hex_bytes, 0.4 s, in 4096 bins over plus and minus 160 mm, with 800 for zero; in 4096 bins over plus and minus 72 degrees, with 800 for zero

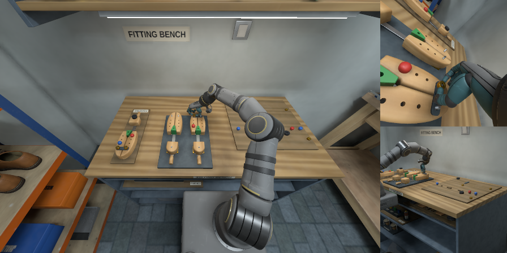R 23 563 570, 0 100 0, -94 0 34, 9, tips 14 23 90, 15 51 92, 6 37 62. Base. Head 0 49. Camera 623, 0 76 65, 100 0 0

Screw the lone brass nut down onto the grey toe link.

8047EA818810800C6BFFF80D8487EA80E7B67E58017FF7C9800800800800800
